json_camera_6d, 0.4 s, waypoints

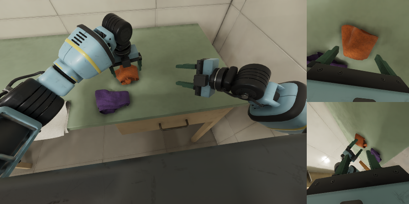R 96 -98 455, -71 -24 66, 7 91 40, 50. L -122 -145 587, -4 41 91, 94 -30 18, 110. Base. Head -8 58. Camera 1280, 0 -53 -85
{"right": {"position": [0.096, -0.098, 0.455], "rotation": [0.700, -0.332, 0.632, 0.070, 0.913, 0.402], "gripper": 0.050}, "left": {"position": [-0.122, -0.145, 0.587], "rotation": [-0.351, -0.862, 0.366, 0.935, -0.304, 0.181], "gripper": 0.110}, "base": [0.000, 0.000, 0.000], "head": [-0.140, 1.014]}

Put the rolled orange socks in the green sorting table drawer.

{"right": {"position": [0.096, -0.098, 0.455], "rotation": [0.700, -0.332, 0.632, 0.069, 0.913, 0.402], "gripper": 0.050}, "left": {"position": [-0.125, -0.124, 0.627], "rotation": [-0.346, -0.862, 0.370, 0.937, -0.299, 0.180], "gripper": 0.110}, "base": [0.000, 0.000, 0.000], "head": [-0.139, 1.012]}
